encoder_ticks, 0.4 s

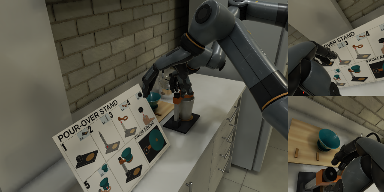R joints 91 54 -101 114 61 -88 135, 578 -137 1015, 1 1 -100, 64 -77 0, 44, tips 17 16 123, 26 76 125, 6 76 124, -15 76 121. L joints 45 58 -25 123 52 -97 53, 574 195 1182, 0 0 -100, -100 0 0, 96, tips 17 13 122, 29 -106 123, 6 -107 125, -18 -107 121. Torso joints 729. Base. Camera 492 783 1466, 23 -86 -45, -97 -23 -5
3081,2660,900,3347,2743,1050,3581,44,17,16,123,26,76,125,6,76,124,-15,76,121,2561,2703,1762,3449,2635,945,2654,96,17,13,122,29,-106,123,6,-107,125,-18,-107,121,729,0,0,2048

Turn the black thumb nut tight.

3083,2782,830,3429,2554,1307,3289,43,17,16,123,26,77,125,6,77,124,-15,77,121,2565,2702,1762,3446,2637,944,2652,96,17,13,122,29,-106,123,6,-107,125,-18,-107,121,728,0,0,2048
